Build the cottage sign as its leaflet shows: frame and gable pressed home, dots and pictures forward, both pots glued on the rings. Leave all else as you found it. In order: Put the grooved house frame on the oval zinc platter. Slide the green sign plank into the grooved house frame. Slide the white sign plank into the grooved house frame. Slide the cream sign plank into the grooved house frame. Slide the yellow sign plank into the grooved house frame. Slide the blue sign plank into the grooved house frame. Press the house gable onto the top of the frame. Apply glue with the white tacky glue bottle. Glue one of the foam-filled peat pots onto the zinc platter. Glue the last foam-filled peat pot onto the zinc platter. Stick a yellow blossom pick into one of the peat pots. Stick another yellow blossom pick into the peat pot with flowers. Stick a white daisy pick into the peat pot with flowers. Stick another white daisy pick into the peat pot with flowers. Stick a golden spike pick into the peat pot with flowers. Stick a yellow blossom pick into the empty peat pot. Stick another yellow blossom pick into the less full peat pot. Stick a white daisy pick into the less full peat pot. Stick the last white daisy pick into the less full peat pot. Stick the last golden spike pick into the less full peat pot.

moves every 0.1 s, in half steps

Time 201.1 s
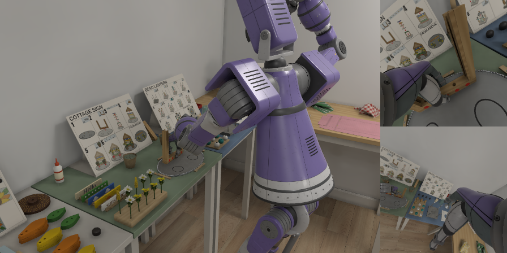C523 R592558634500600500432500573096t515488623i521606624m504606625r487607622e653569611 L479697619506600502588496453019t514472624i521438627m503438626r490459566e503636531

Lt502472491
hold
hold
L500494500t498495500
L500486500t498493500
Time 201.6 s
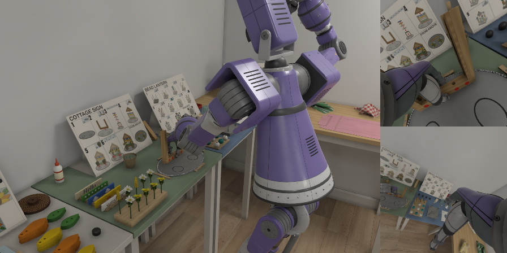C523 R593558634500600500432500573096t515488623i521606624m504606625r487607622e653569611 L480697619506600502588496453019t514470624i521436627m503436627r490459566e503636530

L500480500t498489500
L500478500t499480497
L500486500t502472494i500507498
Lt504470490
hold
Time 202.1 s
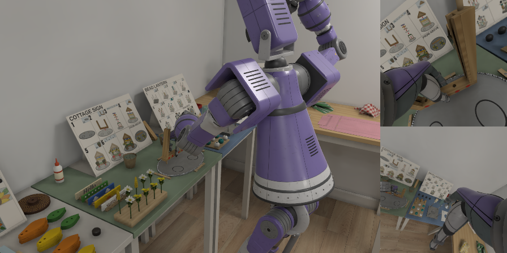C523 R592557634500600500432500573096t515488623i521606624m504606625r487607622e653569611 L480693619506600502588496453019t513471627i522437627m503437627r490459566e502636530

hold
L498496498500498502500
L496494498498496504500
L498496500498498504500
hold
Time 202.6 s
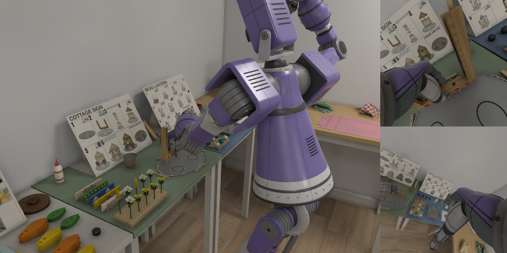C523 R592557634500600500432500573096t515488623i521606624m504606625r487607622e653569611 L479692619504600502589498454018t514468626i522435627m503435627r490459566e502636530

hold
hold
L500502500500502496500
L500504500497504492500
L498504500497506492500
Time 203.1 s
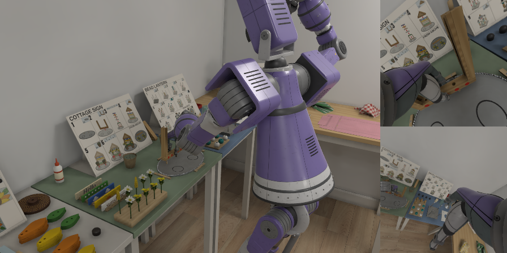C523 R592558634500600500432500573096t515488623i521606624m504606625r487607622e653569611 L479693619506600501588495453018t514468626i522435627m503435627r490459566e502635531

L500502500497506492500
L500502500497504490500
L500504502497504490500
L500506502
L500508500
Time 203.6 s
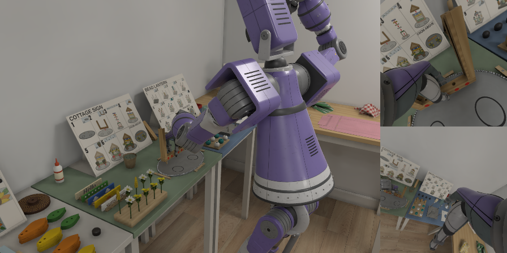C523 R592558634500600500432500573096t515488623i521606624m504606625r487607622e653569611 L480694619513599498585487450018t514468626i522435627m503435627r490459566e501634532

L500510500
L500512500
L500510500
L502512498t498497498
L502510500t498495497
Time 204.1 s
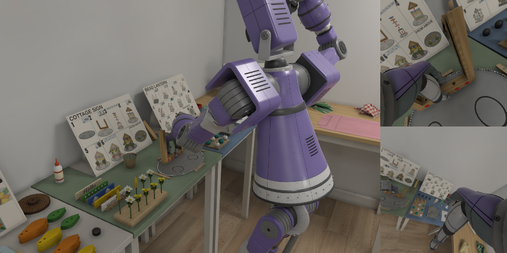C523 R592558634500600500432500573096t515488623i521606624m504606625r487607622e653569611 L479697619513599498586488450019t514469626i522435627m503435627r490459566e502634532

L502508498t499492495
L502508498t499486494
L502498498500500500500t500479492
Lt501474492m500506498
hold
